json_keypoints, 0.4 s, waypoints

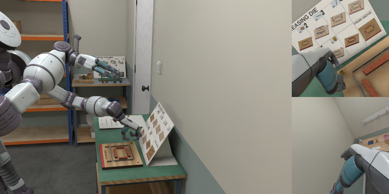R 701 -213 1436, 83 35 -43, 39 -92 2, 119, tips 21 -14 152, 30 130 154, 6 130 155. L 769 247 859, 1 0 -100, -99 -16 -1, 13, tips 24 -34 133, 26 -82 135, 9 -54 92. Base. Camera 887 -1532 1729, -2 95 -30, 100 3 3
{"right": {"points": [601.6, -254.1, 1487.5, 674.0, -148.7, 1433.9, 728.9, -276.4, 1437.2], "thumb": [21.3, -13.6, 151.9], "index": [29.9, 129.6, 153.6], "middle": [5.8, 130.2, 154.5]}, "left": {"points": [767.8, 247.0, 979.2, 752.3, 244.0, 859.1, 785.1, 249.5, 859.3], "thumb": [24.0, -34.4, 133.0], "index": [25.7, -82.2, 134.9], "middle": [8.7, -54.0, 92.2]}, "base": [0.0, 0.0, 0.000]}

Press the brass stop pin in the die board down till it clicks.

{"right": {"points": [601.6, -254.2, 1487.3, 674.1, -148.8, 1433.6, 728.9, -276.4, 1437.0], "thumb": [21.2, -13.5, 151.9]}, "left": {"points": [767.7, 246.0, 980.9, 753.0, 243.5, 860.8, 783.1, 248.5, 860.9], "thumb": [24.0, -37.1, 133.0], "index": [25.7, -79.2, 134.9], "middle": [8.7, -54.1, 92.2]}}
